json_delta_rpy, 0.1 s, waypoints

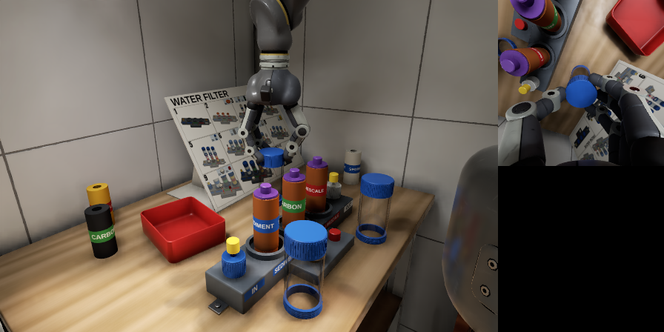R 667 58 874, 3 2 -100, 56 83 3, 51, tips 0 -38 175, 30 22 178, 0 37 178, -30 19 177. Camera 41 310 1081, 90 -28 -34, -31 -95 -3

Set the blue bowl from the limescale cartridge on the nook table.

{"arm": {"position": {"x": -0.5, "y": -1.0, "z": -20.7}, "rotation": {"roll": 0.1, "pitch": -0.5, "yaw": -0.3}, "grip": 0.24, "thumb": {"thumb_x": 0.0, "thumb_y": 30.0, "thumb_z": -10.1}, "index": {"index_x": 0.0, "index_y": -18.4, "index_z": -7.4}, "middle": {"middle_x": 0.0, "middle_y": -19.6, "middle_z": -4.9}, "ring": {"ring_x": 0.0, "ring_y": -14.1, "ring_z": -5.1}}}
